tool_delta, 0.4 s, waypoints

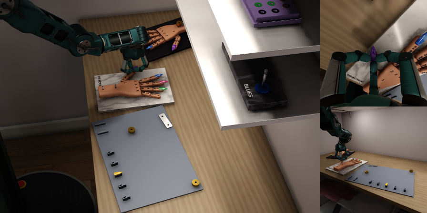R -109 1356 1517, -4 100 -1, 37 1 -93, 10, tips 0 -16 136, 12 7 136, -9 5 136. Base. Camera 1389, 0 72 70, 100 0 0

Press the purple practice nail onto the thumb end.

R500501504499501500490t500502498i497499498m501499500 B500500500
